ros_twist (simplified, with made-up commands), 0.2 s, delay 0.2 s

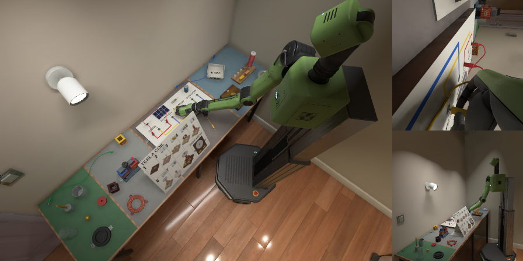R 605 -225 39, 62 -58 -52, 69 73 1, 0, tips 15 36 106, 19 56 108, 6 45 63, -10 43 56. Base. Camera 399 506 1238, 5 -43 -90, -99 -13 1

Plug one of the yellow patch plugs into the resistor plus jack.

twist: {linear: {x: -0.001, y: 0.001, z: -0.013}, angular: {x: 0.00, y: 0.00, z: 0.00}}
gripper: {position: 0.000}
thumb: {thumb_x: 0.000, thumb_y: 0.000, thumb_z: 0.000}
index: {index_x: 0.000, index_y: 0.000, index_z: 0.000}
middle: {middle_x: 0.000, middle_y: 0.000, middle_z: 0.000}
ring: {ring_x: 0.000, ring_y: 0.000, ring_z: 0.000}
cmd_vel: {linear: {x: 0.000, y: 0.000}, angular: {z: 0.00}}
